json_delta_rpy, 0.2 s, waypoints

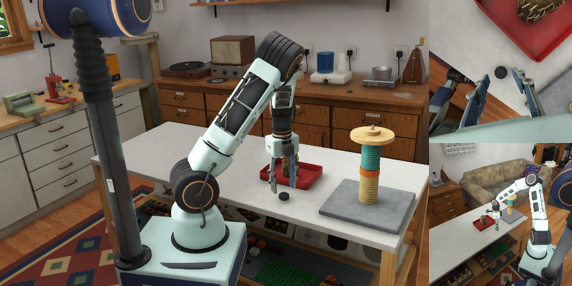R 446 -163 58, 0 0 -100, 58 -81 0, 60. Base. Camera -746 -307 726, 88 28 -38, 26 -96 -9

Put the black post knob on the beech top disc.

{"arm": {"position": {"x": -1.8, "y": -1.3, "z": -15.0}}, "base": {"forward": -0.1, "left": 0.0, "turn_left": 0.0}}
